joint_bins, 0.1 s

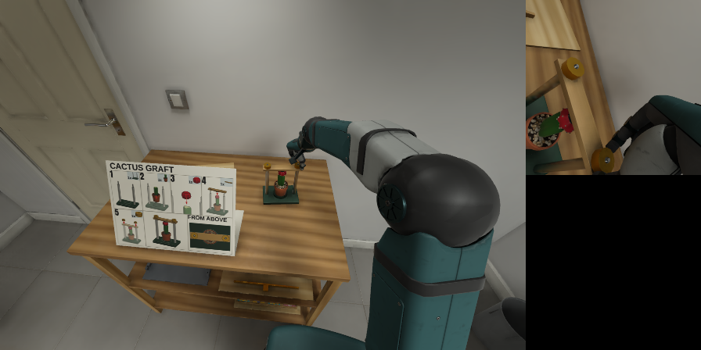R joints -20 20 95 27 -25, 626 209 180, 14 -22 -97, 76 65 -4, 15, tips 15 26 124, 15 67 126, 6 44 74. Torso joints 567. Base. Head 14 43. Camera 20 193 674, 71 18 -68, 25 -97 0

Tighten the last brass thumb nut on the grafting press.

128 128 128 128 128 26 128 129 127 128 128 128 128 128 128 128 128 128 128 128 128
